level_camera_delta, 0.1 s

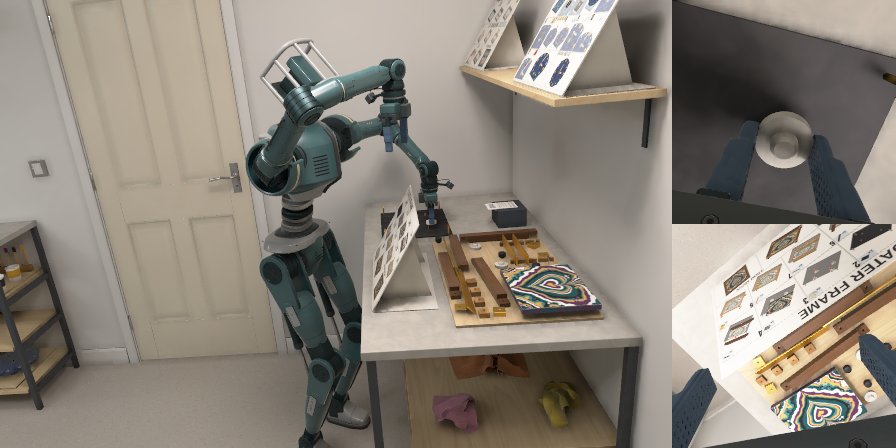R 148 307 1548, 0 100 0, 46 0 89, 110. L 308 724 2019, -1 100 0, -6 0 -100, 39. Base. Camera 770, -3 33 94, 99 11 0

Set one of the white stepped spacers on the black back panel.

R500500500 L495503501500500500492
